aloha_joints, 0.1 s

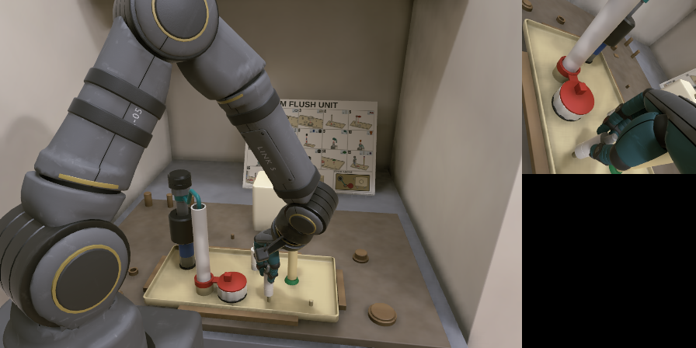R joints 31 27 -20 126 69 50 -141, 346 -173 91, 0 0 -100, 82 57 0, 11, tips 13 28 105, 17 51 105, 3 51 106. Torso joints 574. Base. Camera -222 -237 541, 91 12 -40, 13 -99 0
[0.535, 0.475, -0.353, 2.202, 1.212, 0.875, -2.454, 0.14, 0.013, 0.028, 0.105, 0.017, 0.051, 0.105, 0.003, 0.051, 0.106, 0.574, 0.000, 0.000, 0.000]

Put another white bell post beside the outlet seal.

[0.558, 0.487, -0.346, 2.209, 1.250, 0.880, -2.505, 0.00, 0.013, 0.038, 0.101, 0.017, 0.044, 0.104, 0.004, 0.048, 0.105, 0.574, 0.000, 0.000, 0.000]
